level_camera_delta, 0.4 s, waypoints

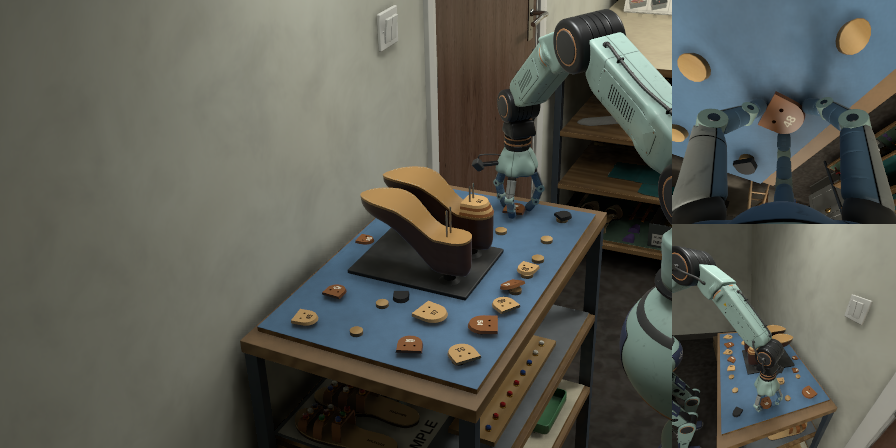R 345 972 1870, -1 100 0, 42 0 91, 46, tips 0 -31 147, 28 16 147, -26 15 147. Base. Camera 1001, -3 47 88, 100 7 0

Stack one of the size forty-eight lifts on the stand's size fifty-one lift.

R500500500500500500482t500511496i486491494m515491494 B500500500
